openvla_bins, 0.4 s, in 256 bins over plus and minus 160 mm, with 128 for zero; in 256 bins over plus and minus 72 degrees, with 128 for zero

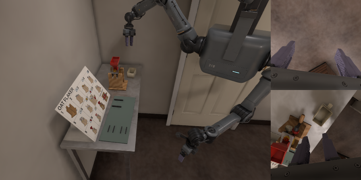R -53 -387 1246, -4 88 47, 83 -24 50, 32. L 321 413 937, -5 78 63, 79 -36 50, 94. Base. Camera 1623, 0 -78 -63

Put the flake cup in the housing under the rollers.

138 157 168 134 155 143 86 128 128 128 128 128 128 255 128 128 128
